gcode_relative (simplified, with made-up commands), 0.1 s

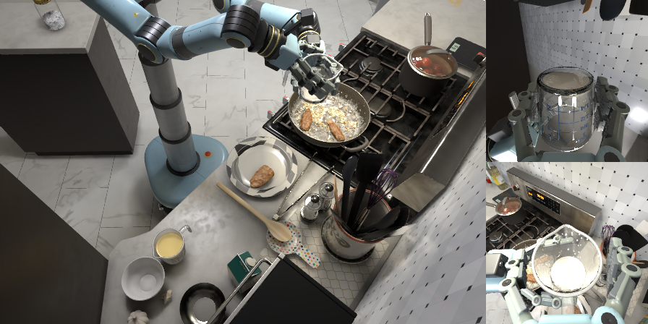R 714 -10 467, 64 55 -53, 65 -76 0, 104. L 708 -25 423, 65 -76 -1, 76 65 1, 78. Camera 965 -594 1036, -35 41 -85, 76 65 0

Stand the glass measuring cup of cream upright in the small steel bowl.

T1 G91 G1 X0.7 Y-0.1 Z0.2 A0.0 B0.1 C-0.4 S63.9
T2 G91 G1 X0.0 Y0.0 Z0.0 A0.0 B0.0 C0.0 S68.1
